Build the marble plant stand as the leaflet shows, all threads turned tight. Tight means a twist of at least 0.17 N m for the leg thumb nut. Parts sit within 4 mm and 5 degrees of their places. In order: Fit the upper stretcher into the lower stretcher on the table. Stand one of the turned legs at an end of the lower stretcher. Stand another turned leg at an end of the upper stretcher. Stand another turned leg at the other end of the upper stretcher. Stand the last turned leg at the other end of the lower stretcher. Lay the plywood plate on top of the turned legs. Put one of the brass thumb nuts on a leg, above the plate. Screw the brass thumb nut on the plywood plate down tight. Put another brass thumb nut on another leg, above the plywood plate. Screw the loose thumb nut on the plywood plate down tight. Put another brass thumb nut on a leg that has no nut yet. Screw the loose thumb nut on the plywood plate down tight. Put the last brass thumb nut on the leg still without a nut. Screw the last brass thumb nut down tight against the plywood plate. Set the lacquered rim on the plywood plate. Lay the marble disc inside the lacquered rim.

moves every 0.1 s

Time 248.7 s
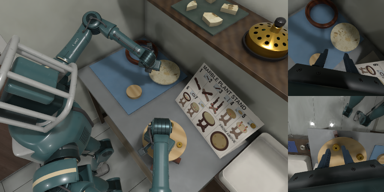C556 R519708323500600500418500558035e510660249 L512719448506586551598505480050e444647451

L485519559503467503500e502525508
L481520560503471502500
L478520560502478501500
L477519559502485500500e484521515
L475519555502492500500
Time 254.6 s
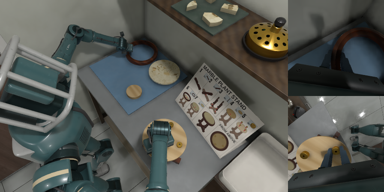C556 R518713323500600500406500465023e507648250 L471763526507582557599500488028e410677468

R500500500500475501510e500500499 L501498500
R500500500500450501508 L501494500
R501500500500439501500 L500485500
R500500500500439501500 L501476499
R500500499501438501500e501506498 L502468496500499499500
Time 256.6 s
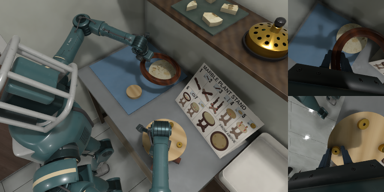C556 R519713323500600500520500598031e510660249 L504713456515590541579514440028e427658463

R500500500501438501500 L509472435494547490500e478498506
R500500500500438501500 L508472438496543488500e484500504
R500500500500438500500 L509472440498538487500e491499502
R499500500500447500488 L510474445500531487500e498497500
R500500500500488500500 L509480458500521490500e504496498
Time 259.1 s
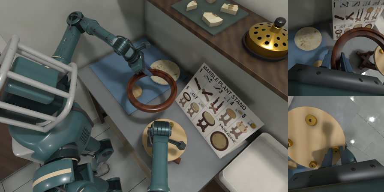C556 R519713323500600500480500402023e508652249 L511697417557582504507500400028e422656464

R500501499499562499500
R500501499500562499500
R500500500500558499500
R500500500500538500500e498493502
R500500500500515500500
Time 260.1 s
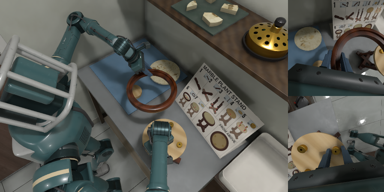C556 R519713323500600500424500435031e507649249 L511697417557582504507500400028e422656464

R500500500500438501500
R499500500500438501500e501504499
R500500500500438501500
R500500500501438501500
R500500500501438501500
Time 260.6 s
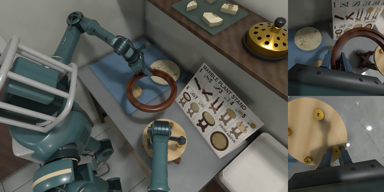C556 R519713323500600500514500401031e508653249 L511697417557582504507500400028e422656464

R500500500501439501500e501505499
R499500500500437500500
R500499500500438500500
R500500500500438501500
R500500500500437501500e501504500
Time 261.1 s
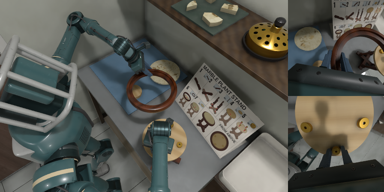C556 R519713323500600500598500480031e509657249 L511697417557582504507500400028e422656464

R500500500500438501500
R500499500500438501500
R500500500500438501500
R500500500501437501500e500503499
R499500500500437501500
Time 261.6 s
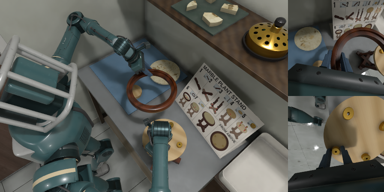C556 R519713323500600500560500580031e509659248 L511697417557582504507500400028e422656464

R500499500500438501500
R500500500500437501500
R500500500500439501500
R499500500500438501500e501504500
R499500500500438501500
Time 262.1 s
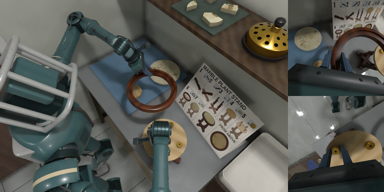C556 R518713323500600500455500589031e510662249 L511697417557582504507500400028e422656464

R500500500500446501488
R500500500500488500500e500499500
R500500500500533499500
R500500500500557499500
R500500500500562499500e499495501
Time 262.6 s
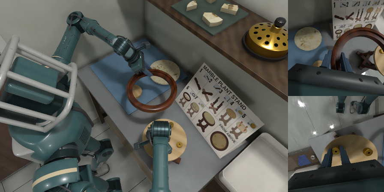C556 R518713323500600500455500589024e510662249 L511697417557582504507500400028e422656464

R500500500500563499500
R500500500500563499500
R500500499500562499500e498492500
R500500499499562499500
R500500500499562499500
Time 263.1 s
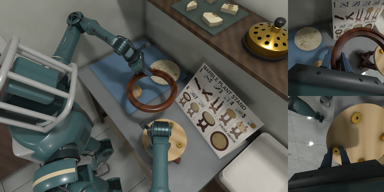C556 R518713323500600500561500579024e509659248 L511697417557582504507500400028e422656464

R500500500499562499500
R500500500500563499500e499495500
R500500500500563499500
R500500500500562499500
R500500500500562499500e498492500
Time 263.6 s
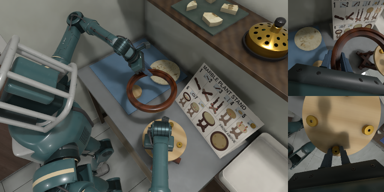C556 R518713323499600500598501479024e509657249 L511697417557582504507500400028e422656464

R500500499499562499500
R500500499499562498500
R500500500499562498500
R500500500499562499500e498491501
R500500500499562499500
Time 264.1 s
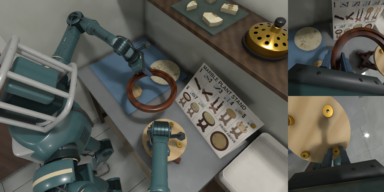C556 R518713323500600500524501403024e508653249 L511697417557582504507500400028e422656464

R500500499499562499500
R500500499499563499500
R500500499499562499500e498491502
R500500500499563499500
R500500500500558499500
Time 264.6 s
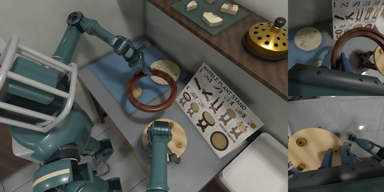C556 R518713323500600500423500436024e507649249 L511697417557582504507500400028e422656464

R500500500500537500500
R500500500500515500500
hold
hold
R500500500500475500510
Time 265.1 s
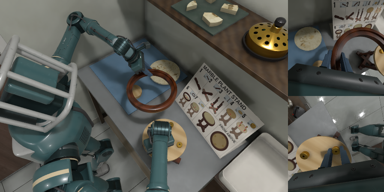C556 R519713323500600500406500465024e507649250 L511697417557582504507500400028e422656464

R500500500500450501507e501504499
R500500500500439501500
R500500500500439501500
R500500500501437501500
R500500499501437501500e501505498
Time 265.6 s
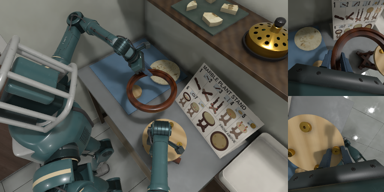C556 R519713323500600500480500402031e508652249 L511697417557582504507500400028e422656464

R500500499500438500500
R499500500500438500500
R499500500500437501500
R500500500500437501500e501505499
R501499500500438501500
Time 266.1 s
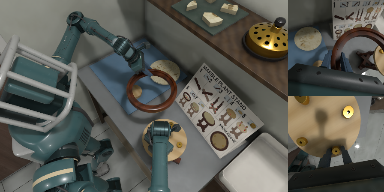C556 R518713322500600500579500439031e508655249 L511697417557582504507500400028e422656464

R500500500500437501500
R500500500500438501500
R500500500500437501500e501505500
R500500500501438501500
R499500500500437501500
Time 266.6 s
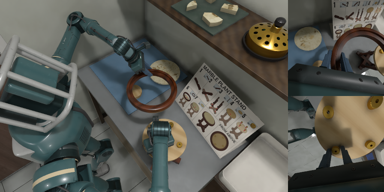C556 R519713323500600500589500545031e509658248 L511697417557582504507500400028e422656464

R499500500500438501500e501504500
R500500500500438501500
R500499500500438501500
R500500500500437501500e501504500
R500500500500437501500
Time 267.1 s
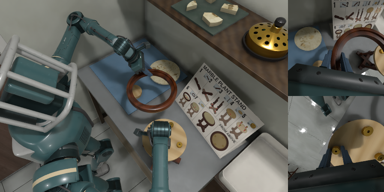C556 R518713323500600500509500600031e510661248 L511697417557582504507500400028e422656464

R500500500500439501500
R500500500500439501500
R500500500500446501488e500501499
R500500500500487500500
R500500500500533499500
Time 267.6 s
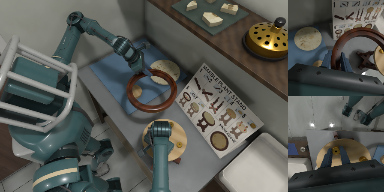C556 R519713323500600500424500564024e510662249 L511697417557582504507500400028e422656464

R500499500500558499500
R500500500500561499500e499495500
R500500500500562499500
R499500500500563499500
R500500500500563499500e499494501
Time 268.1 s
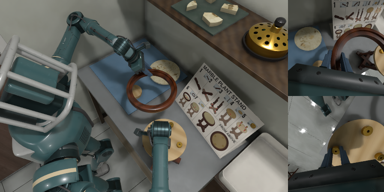C556 R518713323500600500521500598023e510661248 L511697417557582504507500400028e422656464

R500500500500562499500
R500500500500562499500
R500500500500562499500e499495501
R500500500499563499500
R500500500499563499500e499493501
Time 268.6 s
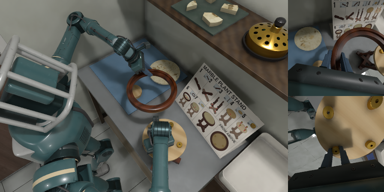C556 R518713323500600500597500524023e509658249 L511697417557582504507500400028e422656464

R500500499500562499500
R500500499500562499500
R500500499499562499500e498491501
R500500500499562499500
R500500500499562498500
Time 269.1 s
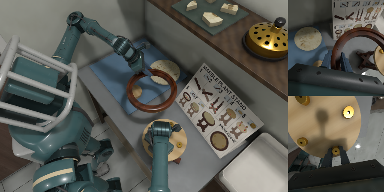C556 R518713323499600501564501423023e508654249 L511697417557582504507500400028e422656464

R500500499499562499500
R500500499499563499500e498491502
R500500499499563499500
R500500499499562499500
R500500500499561499500
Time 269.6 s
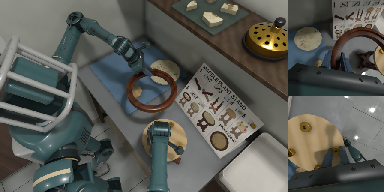C556 R518713323500600501459501409023e507651249 L511697417557582504507500400028e422656464

R500500500499562499500e498490502
R500500500499559499500
R500500499500538500500
R500500500500515500500
hold
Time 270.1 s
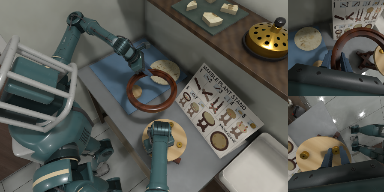C556 R519713323500600500406500465023e507648249 L511697417557582504507500400028e422656464

hold
R500500500500475500510
R500500500500450501508
R500499500500438501500e502506499
R500499499500439501500
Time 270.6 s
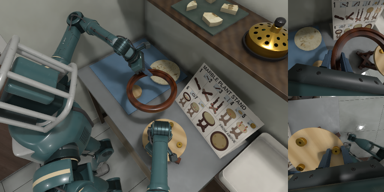C556 R519713323500600500439500420033e507650249 L511697417557582504507500400028e422656464

R499500500500437501500
R499501500500438501500
R500500500501438501500e501506499
R500499500501438501500
R500499500501438501500
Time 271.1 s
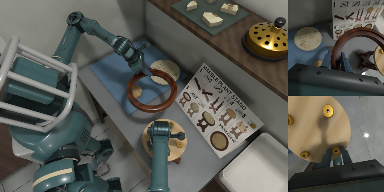C556 R518713323500600500546500411031e508654249 L511697417557582504507500400028e422656464

R500500500500438501500e501504499
R500500500500438501500
R500500500500438500500
R500500500501438501500
R500500500500438501500e501505499
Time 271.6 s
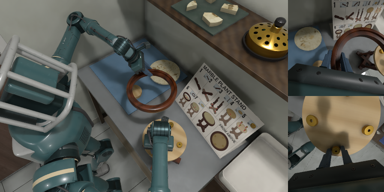C556 R518713323500600500600500502031e509658249 L511697417557582504507500400028e422656464

R500500500500438501500
R500499500500438501500
R500499500500438501500e501504499
R500500500500438501500
R500500500501437501500
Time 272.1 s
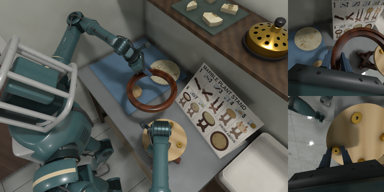C556 R519713323500600500541500591031e510660249 L511697417557582504507500400028e422656464

R500500500501438501500e500504499
R500500500500438501500
R499500500500437500500
R500500500500438501500
R500500500500446501488e501502501
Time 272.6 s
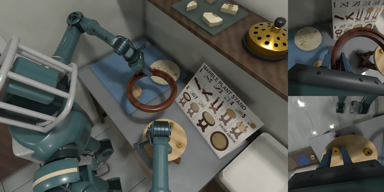C556 R518713323500600500436500577031e510663248 L511697417557582504507500400028e422656464

R500500500500483500500
R499500500500525499500
R500500499500547499500
R500500499500551499500e499496501
R500500500500552499500
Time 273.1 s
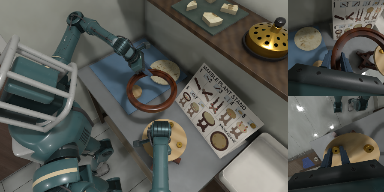C556 R519713323500600500463500593024e510662248 L511697417557582504507500400028e422656464

R500500500500553499500
R500500500500552500500e499494501
R500500500500552500500
R499500500499553499500
R499500500499552499500
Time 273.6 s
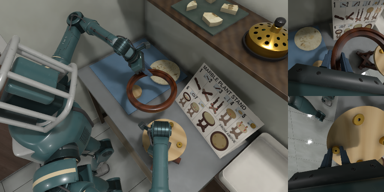C556 R519713323500600500554500584024e509660248 L511697417557582504507500400028e422656464

R500500500500552499500e499494500
R500500500500548500500
R500500500500532500500
hold
hold
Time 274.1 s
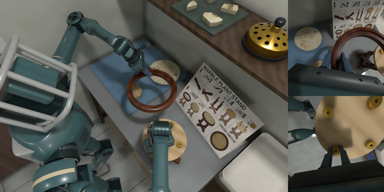C556 R519713323500600500594500534024e509658249 L511697417557582504507500400028e422656464

hold
R500500500500512499500
R500500500500523499500
R500500500500528499500
R500500500500529499500e499496500
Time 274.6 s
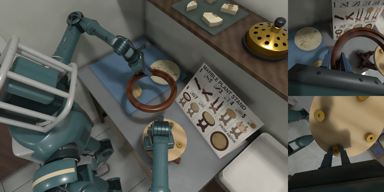C556 R518713323500600500600500509024e509658249 L511697417557582504507500400028e422656464

R500500500500529499500
R500500500500529499500
R500500500500529499500
R500500500500529499500
R500500500500528499500e499495502
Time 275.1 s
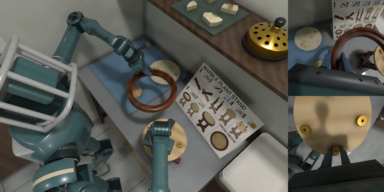C556 R518713323500600500590500457024e509657248 L511697417557582504507500400028e422656464

R500500500499528499500
R500500500499529499500
R500500499500529499500
R500500499500529499500
R500500500500529499500e499495501
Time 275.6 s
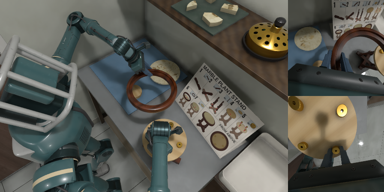C556 R518713323500600500557500418024e508655248 L511697417557582504507500400028e422656464

R500500500499529500500
R500500499499528500500
R500500499499529500500
R500500499499530499500
R501500499499529499500
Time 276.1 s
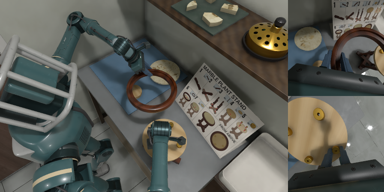C556 R518713323500600500509500400024e508653249 L511697417557582504507500400028e422656464

R501500499499529499500e499494501
R500500499499529500500
R500500499499528499500
R500500499500522499500
R500500499500515500500
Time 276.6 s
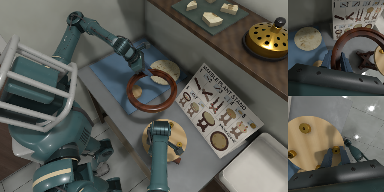C556 R518713323500600500462500408024e507652249 L511697417557582504507500400028e422656464

R500500499500511500500
R500500500500510500500
R500500500500509500500
R500500500500510500500
R500500499499517500500
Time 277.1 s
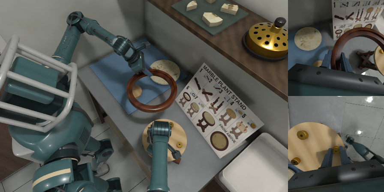C556 R519713323500600500445500416023e507651249 L511697417557582504507500400028e422656464

R500500499499524500500e498493501
R500500500500500500500
hold
hold
hold
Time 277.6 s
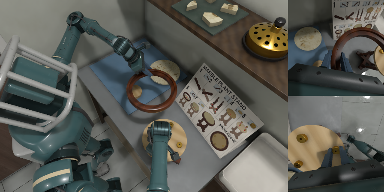C556 R519713323500600500439500421023e507650249 L511697417557582504507500400028e422656464

hold
R500500500500500500490
R500501500500507500500
R500501500500514500500
R500501500500513500500
hold
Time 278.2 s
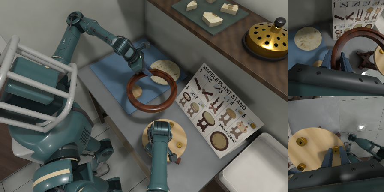C556 R519713323500600500430500429022e507650249 L511697417557582504507500400028e422656464

hold
hold
hold
R500501500500501500516
hold
hold
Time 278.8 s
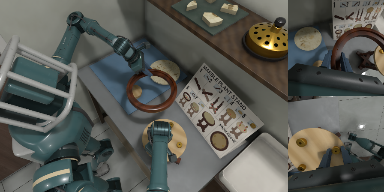C556 R519714323500600500429500429036e507650249 L511697417557582504507500400028e422656464

R500500500500501500500
R500495500 L501499495
R500486500 L504499486498501500500
R500472499 L510498470498502500500
R500459499 L515498453497503499500
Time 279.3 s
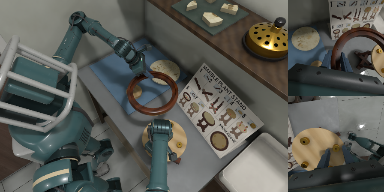C556 R518708323500600500428500430038e506648249 L513697412557582502506499400028e427654462

R500449500499500501500 L519499440497504499500e547485475
R501445500 L520501437497504499500e549485469
R500451500 L520505442498502500500
R500465500500500499500 L517511450500500500500
R500481500 L512513463501499500500
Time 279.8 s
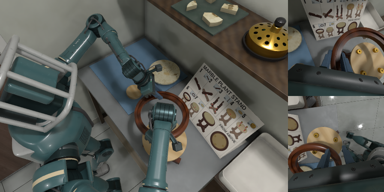C556 R518683323500600500429500430038e503639251 L523699382558582500503498400028e452648446

R500492500 L506512480501499500500
L503508493
R500500501
hold
hold
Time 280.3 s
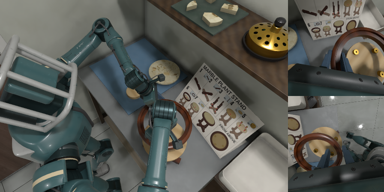C556 R519681323500600500429500430038e502638251 L525703377557582502504500400028e457649441

hold
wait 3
L500501495
L500503488
L500507479
L501510474498500500500
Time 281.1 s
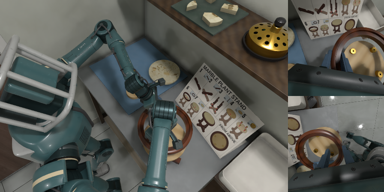C556 R519681323500600500429500430038e502638251 L525705371558582502504500400028e460649438

L501514475
L500515482
L500512491
L500507497
L500503500
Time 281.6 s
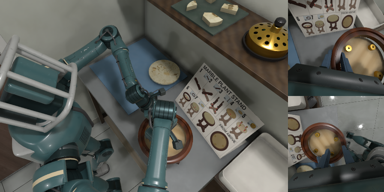C556 R519681323500600500429500430038e502638251 L526711365558582502504499400028e466652432

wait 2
L499499500
hold
L500500500
L500502500e500498498
L500504500
L499504499
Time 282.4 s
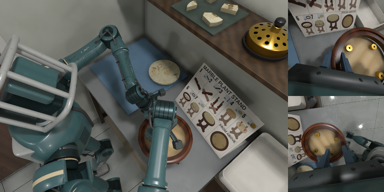C556 R519681323500600500429500430038e502638251 L526713365558582502504500400028e466652432

L499505500
L500505500
L500505500
L500505499
L500499500
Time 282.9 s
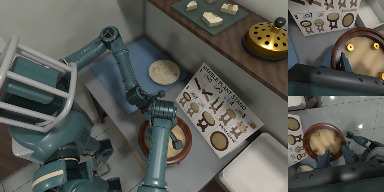C556 R518681323500600500429500430038e503638251 L526715365557582501504499400028e466653432

hold
hold
hold
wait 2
L500500499500500500514
hold
